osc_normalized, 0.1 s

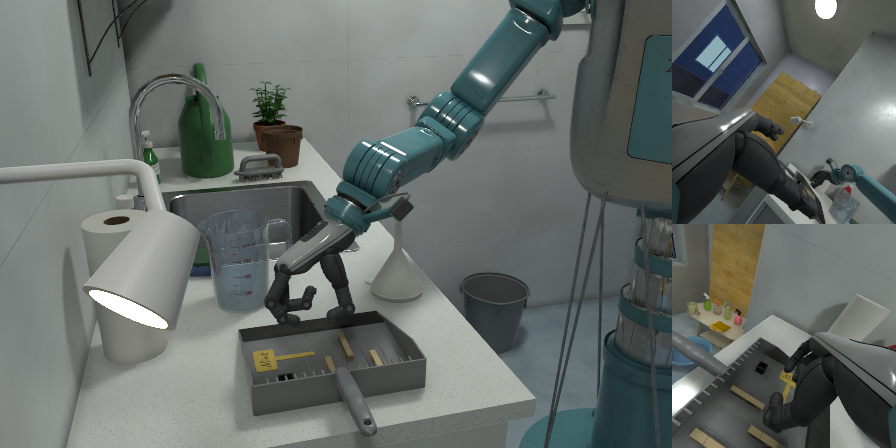R 613 -414 60, 27 20 -94, 69 -72 4, 22, tips 17 19 107, 17 68 108, 6 43 75. L 394 55 188, 8 -100 0, -96 -8 -25, 96, tips 15 12 123, 21 -106 124, 4 -106 125. Camera 1185 -70 460, -82 -44 -36, -47 88 -1

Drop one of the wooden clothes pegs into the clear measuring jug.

[-0.004, 0.048, -0.048, 0.000, 0.000, 0.000, 0.77, 0.003, 0.025, -0.002, 0.002, -0.012, 0.001, 0.000, 0.000, 0.000, 0.000, 0.000, 0.000, 0.000, 0.000, 0.000, -1.00, 0.000, 0.000, 0.000, 0.000, 0.000, 0.000, 0.000, 0.000, 0.000]
